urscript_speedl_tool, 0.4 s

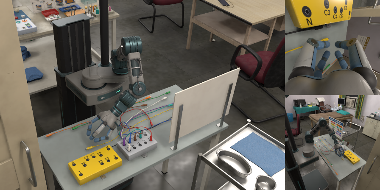R -195 1220 1269, -65 64 -40, -76 -55 36, 28, tips 0 -24 157, 24 0 157, 0 24 158, -24 0 157. Base. Camera 1289, 3 60 80, 100 -5 0

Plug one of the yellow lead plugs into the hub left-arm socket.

speedl(in_tool([-0.004, -0.034, 0.097, -0.01, 0.01, 0.03]), a=5)
rq_move(209)
set_thumb([0.000, 0.000, 0.000])
set_index([0.000, 0.000, 0.000])
set_middle([0.000, 0.000, 0.000])
set_ring([0.000, 0.000, 0.000])
set_base([0.000, 0.000, 0.000])
